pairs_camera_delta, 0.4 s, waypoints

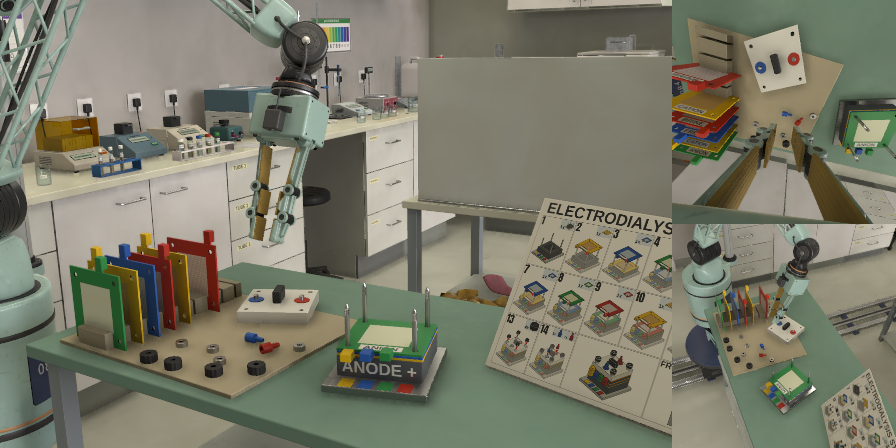R -122 7 1436, -19 98 -9, 88 12 -46, 32. Base. Camera 1397, -3 -97 -23

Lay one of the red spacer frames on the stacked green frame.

position x=-75 y=-65 z=+138 rotation rx=-24.1 ry=+2.5 rz=+15.1 | base forward=+0 left=+0 turn_left=+0.0
